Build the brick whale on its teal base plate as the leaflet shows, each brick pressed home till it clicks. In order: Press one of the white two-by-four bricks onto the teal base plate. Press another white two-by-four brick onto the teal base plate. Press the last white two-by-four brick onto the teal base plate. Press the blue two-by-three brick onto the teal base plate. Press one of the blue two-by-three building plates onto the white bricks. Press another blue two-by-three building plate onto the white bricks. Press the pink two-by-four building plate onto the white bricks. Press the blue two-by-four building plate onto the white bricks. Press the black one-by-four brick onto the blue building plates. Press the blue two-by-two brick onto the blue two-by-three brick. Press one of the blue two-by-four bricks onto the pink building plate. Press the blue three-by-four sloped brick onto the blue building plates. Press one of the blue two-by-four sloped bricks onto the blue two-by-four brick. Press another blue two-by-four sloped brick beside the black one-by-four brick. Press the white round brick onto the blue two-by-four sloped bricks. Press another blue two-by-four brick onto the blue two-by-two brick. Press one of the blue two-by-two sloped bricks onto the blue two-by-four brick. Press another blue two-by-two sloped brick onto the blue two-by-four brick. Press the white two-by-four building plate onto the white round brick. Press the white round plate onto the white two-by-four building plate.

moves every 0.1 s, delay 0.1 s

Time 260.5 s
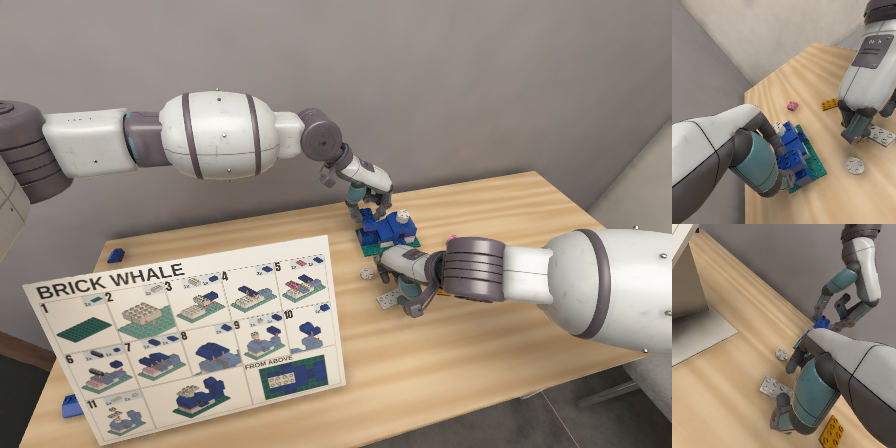C546 R531636332500600500456500590023t524528633i525588635m508554593e647553266 L519621374499600499402499479013t521465653i523419654m509444578e389546330 E511546

L500509500
L500505500
L500502500
hold
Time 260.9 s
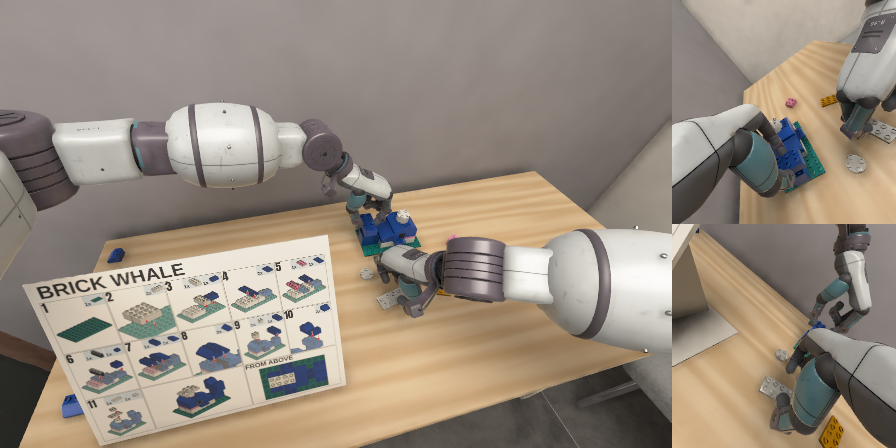C546 R531636332500600500456500590023t524528633i525588635m508554593e647553266 L519625375500600500402500478013t521465653i523419654m509444578e390549330 E511546

L500500500
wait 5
L500501499500499501500
L499502498
L499502497501499500500
L499502498501499500500
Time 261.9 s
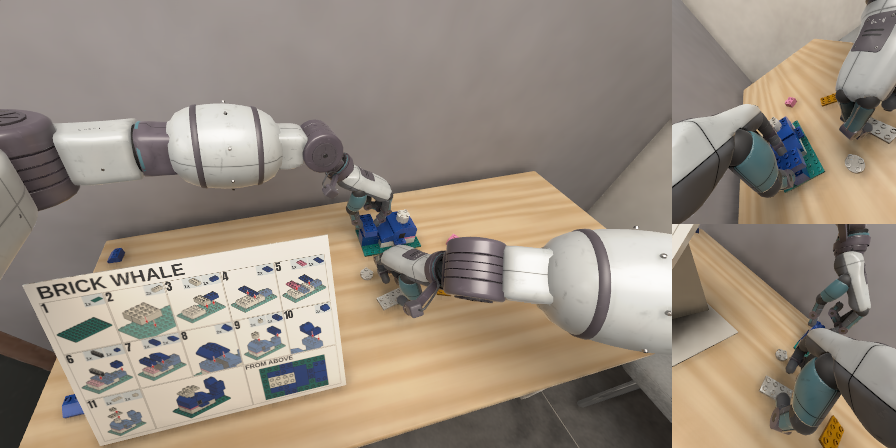C546 R531636332500600500456500590023t524528633i525588635m508554593e647553266 L519626374499600500403499478013t521465653i523419654m509444578e390549330 E511546

L499502499e501496501
L500502499
L500503500
L500505499
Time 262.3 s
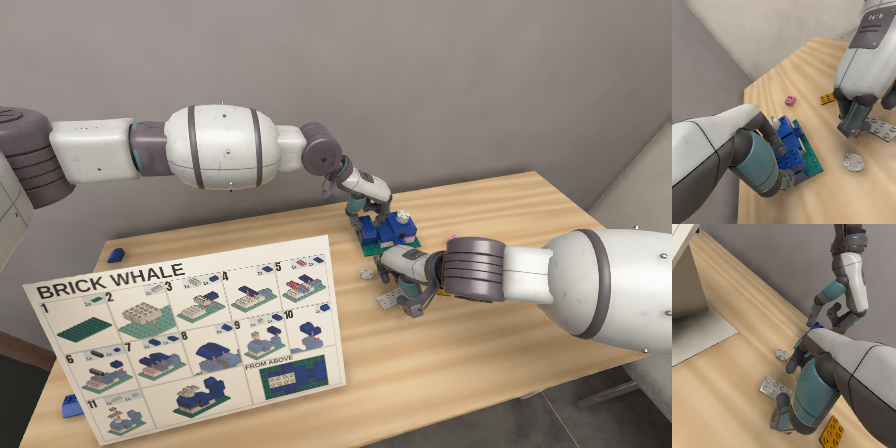C546 R531636332500600500456500590023t524528633i525588635m508554593e647553266 L519626374499600501403500477013t521465653i523419654m509444578e389548330 E511546

L500504500
hold
L500501500
hold
